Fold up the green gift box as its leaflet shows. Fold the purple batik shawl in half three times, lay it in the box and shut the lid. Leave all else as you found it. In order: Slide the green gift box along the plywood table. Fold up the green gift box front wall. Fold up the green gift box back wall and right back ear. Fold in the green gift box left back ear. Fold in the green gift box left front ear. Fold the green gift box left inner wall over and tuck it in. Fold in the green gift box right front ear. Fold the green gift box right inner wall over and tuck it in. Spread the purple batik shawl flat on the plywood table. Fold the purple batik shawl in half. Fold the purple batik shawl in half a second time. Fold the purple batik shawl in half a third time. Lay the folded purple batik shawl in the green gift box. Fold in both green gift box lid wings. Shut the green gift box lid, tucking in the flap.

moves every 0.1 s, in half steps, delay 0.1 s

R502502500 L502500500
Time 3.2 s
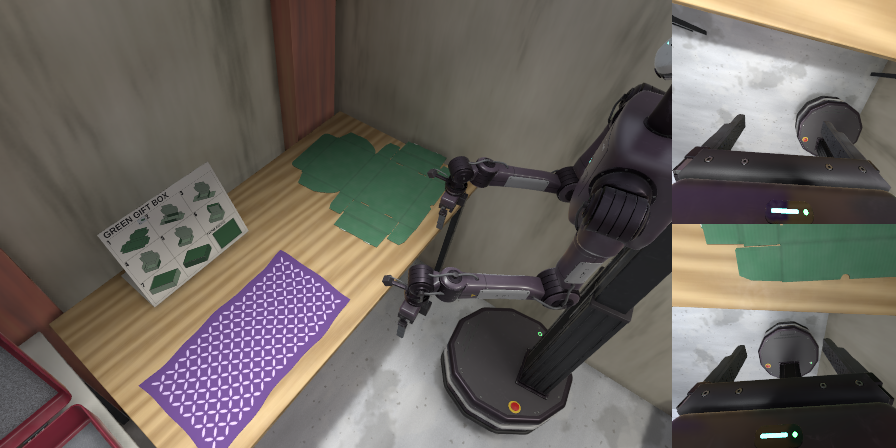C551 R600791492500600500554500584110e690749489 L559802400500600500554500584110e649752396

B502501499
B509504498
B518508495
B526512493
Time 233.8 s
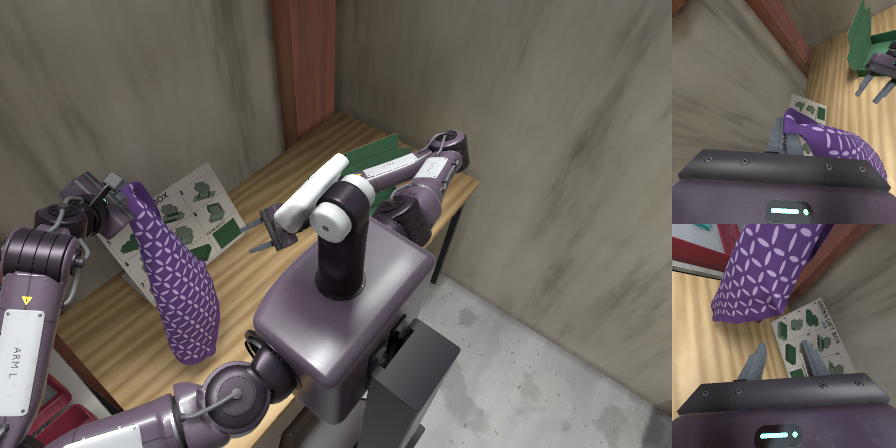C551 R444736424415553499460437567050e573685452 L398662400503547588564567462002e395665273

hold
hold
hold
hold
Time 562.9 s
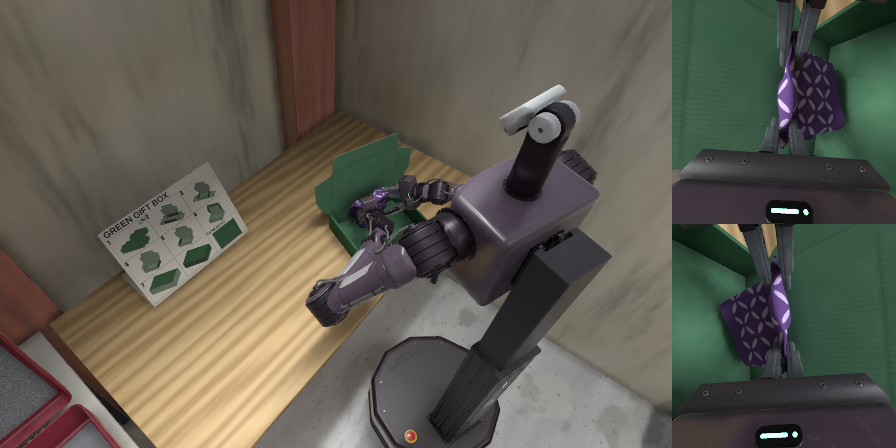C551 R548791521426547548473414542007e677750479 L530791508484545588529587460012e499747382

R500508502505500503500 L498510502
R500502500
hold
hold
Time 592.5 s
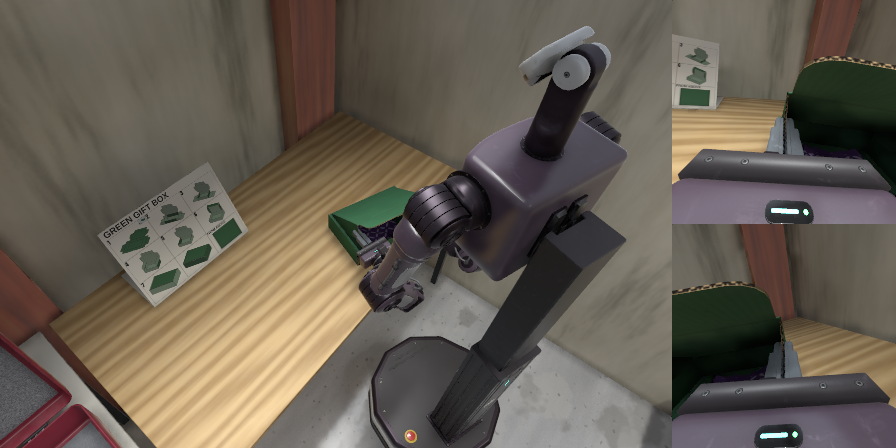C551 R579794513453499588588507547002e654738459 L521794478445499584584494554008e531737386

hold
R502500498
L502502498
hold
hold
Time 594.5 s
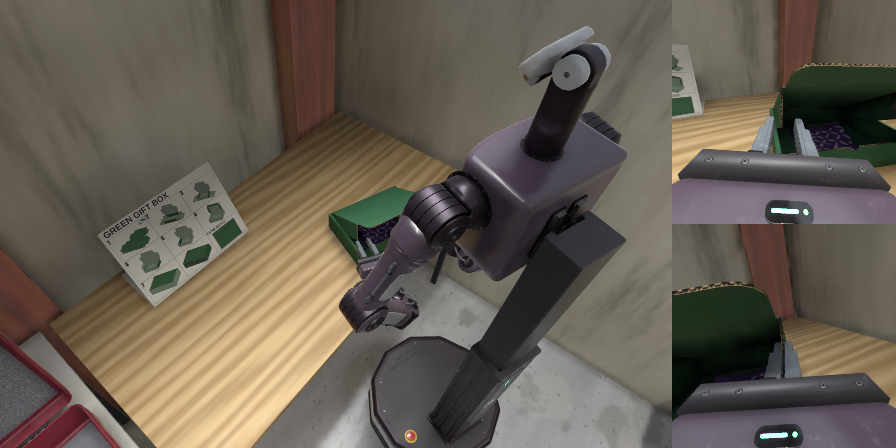C551 R579794513454499589588507546002e654738459 L526793467468506595595507531028e519732370

L497496480491526511500e452466474
L493494481492526513500
L491494481494528513500
L491494481494530513500
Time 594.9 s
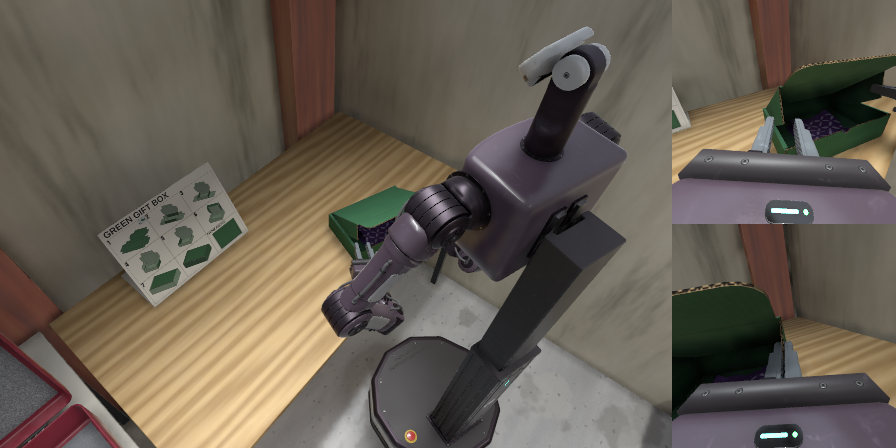C551 R579794513454499589588507546002e654738459 L525792462489510599598518509028e506723364

L492494485496530515500
L490494489498530516500
L493494491500530516500
L493492493502530516500
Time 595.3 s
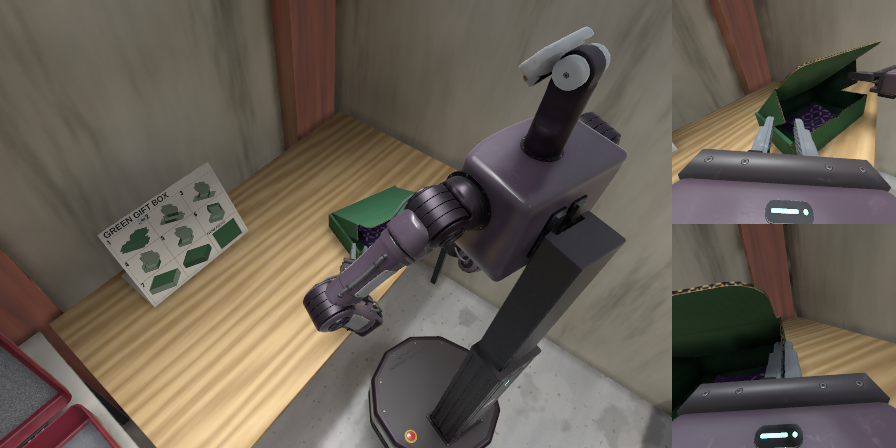C551 R579794513454499589588507546002e654738459 L523790460508512599595528489028e499716364

L493490493504532518500
L493488495505532520500
L493486495507532519500
L493484495509532519500
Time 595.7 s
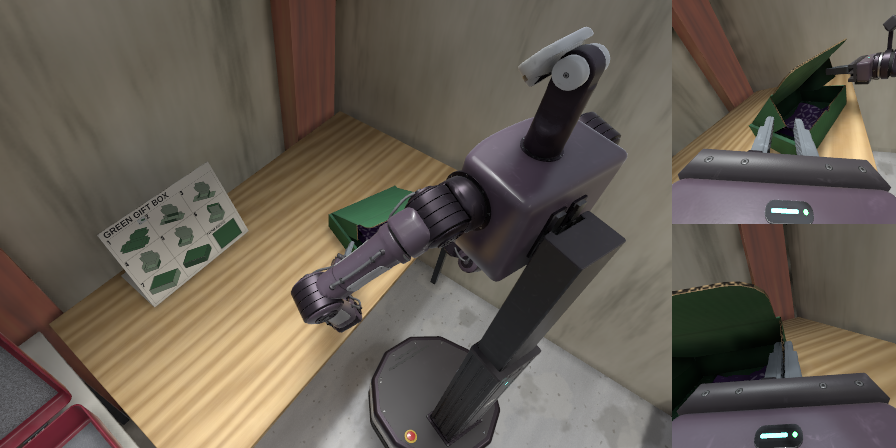C551 R579794513454499589588507546002e654738459 L521788458530512595585542468028e493710365

L495484497509532519500
L495484497509532519500
L495486497510530517500e483480523
L495486497512528516500
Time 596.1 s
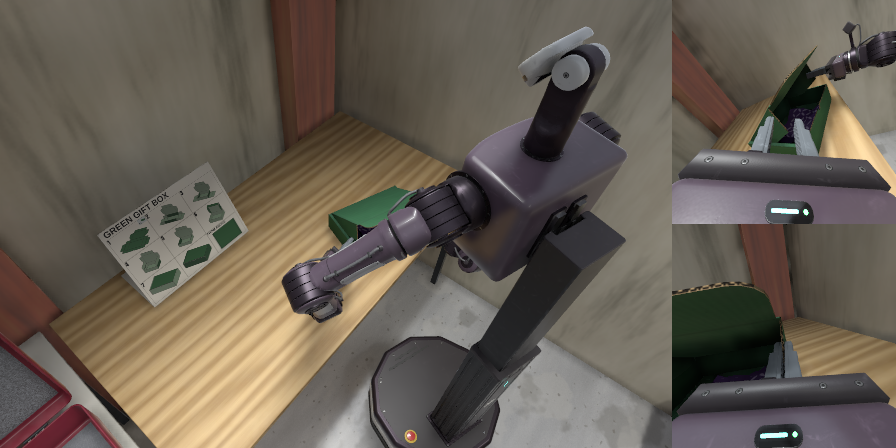C551 R579794513454499589588507546002e654738459 L520784457552512585566557451028e487703369

L498486500512526514500
L498488500512526512500
L502490502512524511500
L502492502512520511500
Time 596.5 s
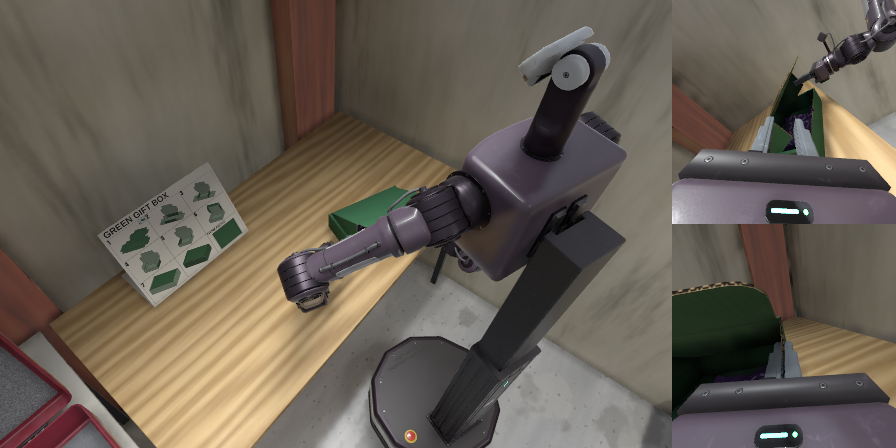C551 R579794513454499589588507546002e654738459 L519781458565510575551567446028e485701372

L506492503513520508500
L509492505513520506500
L509494509513518506500
L510494511513516504500
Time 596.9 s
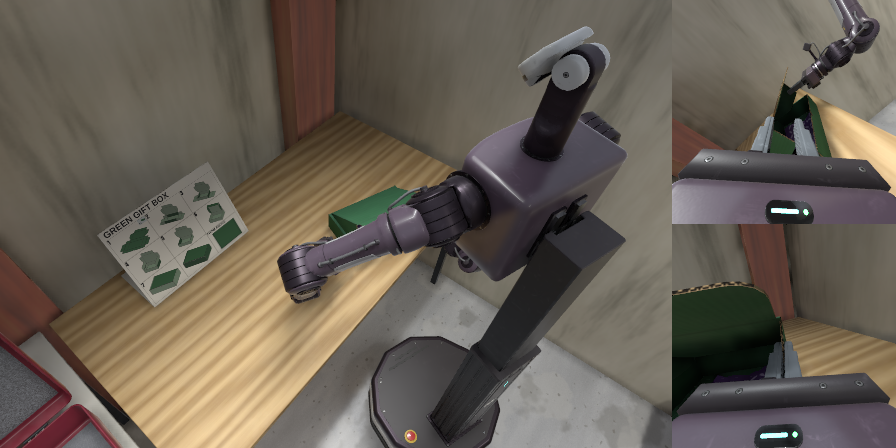C551 R579794513454499589588507546002e654738459 L520779459575508565539575446028e485701377

L514494510512514502500
L514494510512514502500
L514496510512512502500
L514496512510512501500
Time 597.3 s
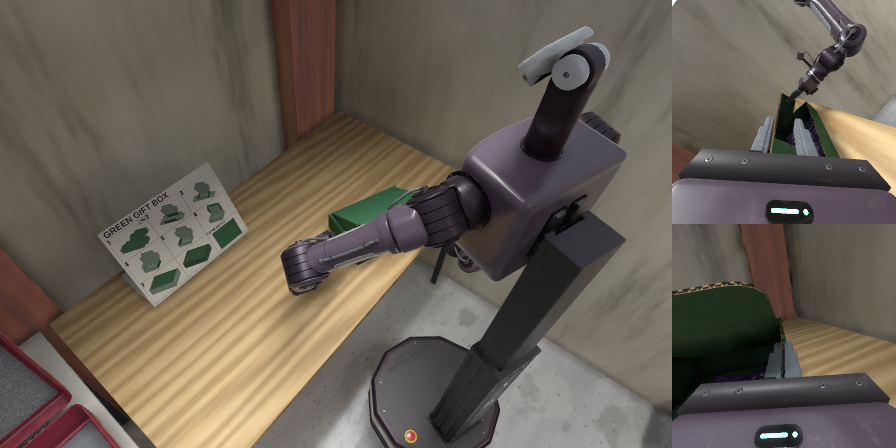C551 R579794513454499589588507546002e654738459 L522778462582504557531581450028e486704382

L514496512510510501500
L514498510510508501500
L511500505506506499500
L504500501
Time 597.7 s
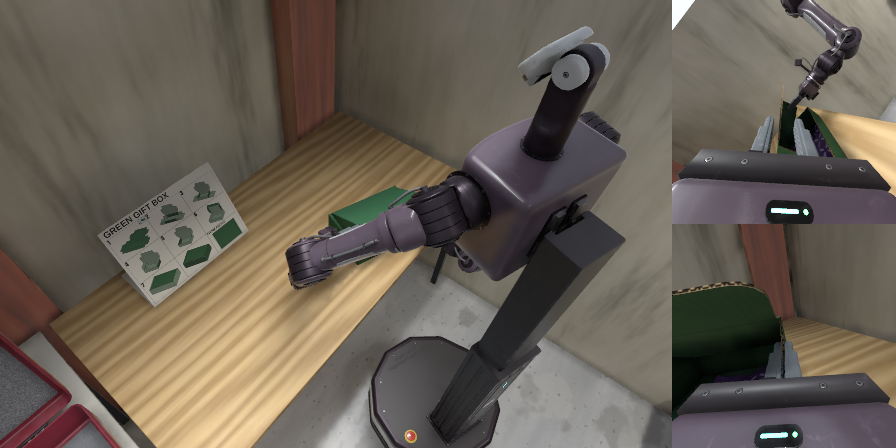C551 R579794513454499589588507546002e654738459 L525777464586500551528584454028e488707386

hold
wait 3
L504502499
hold
hold
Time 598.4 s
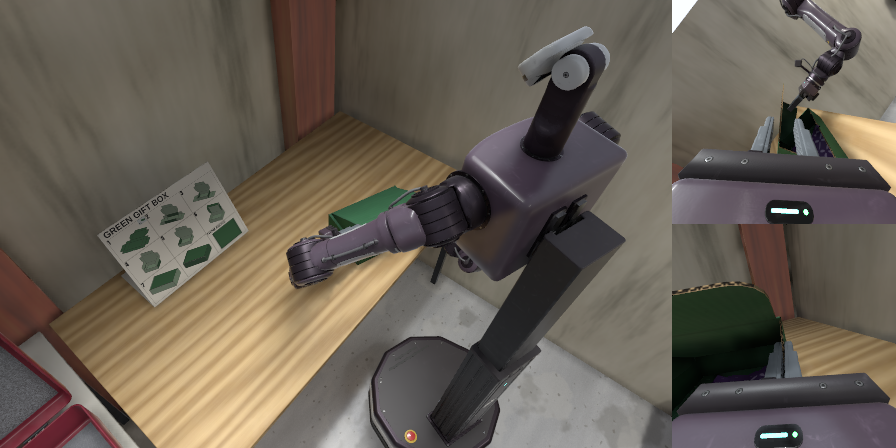C551 R579794513454499589588507546002e654738459 L525777464586499551528584454028e488707386

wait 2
Re505504503 L502500500e496500503
Re511510507 Le492500501
R502500500e517514510 Le488500498
Re520518511 Le485500496
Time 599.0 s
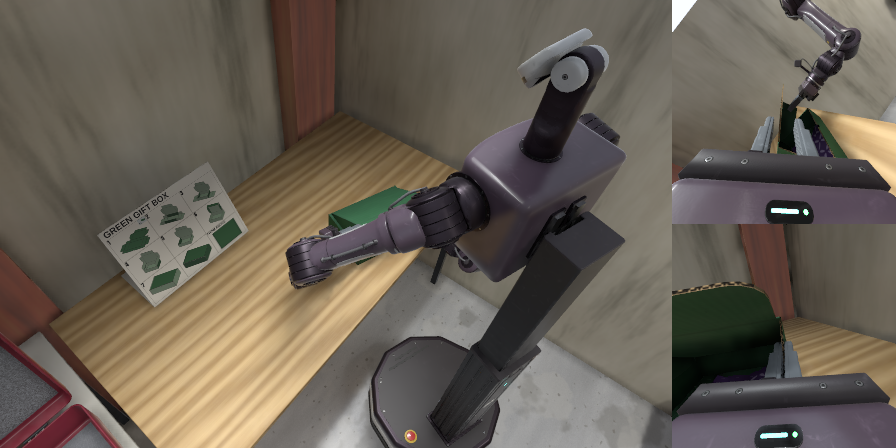C551 R579794513454499589588507546002e656739459 L525777464586500551528584454028e488708386

Re522522511 L500498498e483500494
Re524524511 Le481500495
Re526528513 Le481502493
Re526530515 Le483502490
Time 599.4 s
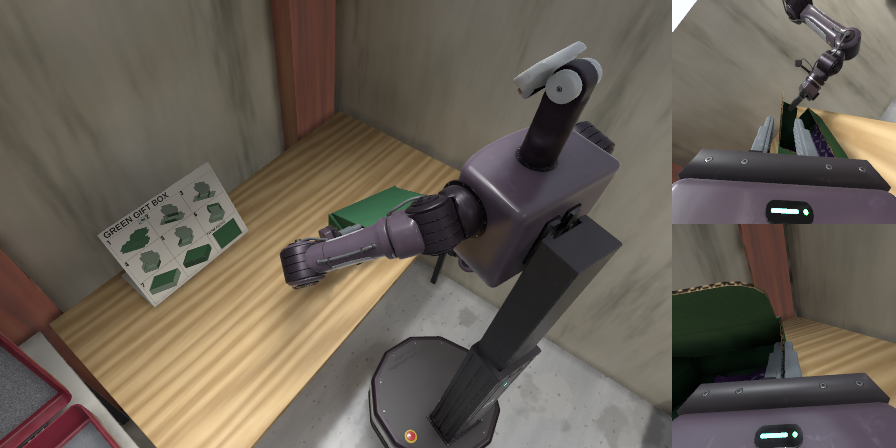C551 R579794513454499589588507546002e661743462 L525777464586500551528584454028e484708385

Re524530513 Le483504490
Re522530513 Le484504490
Re522530511 Le486506490
Re519530509 Le488506488
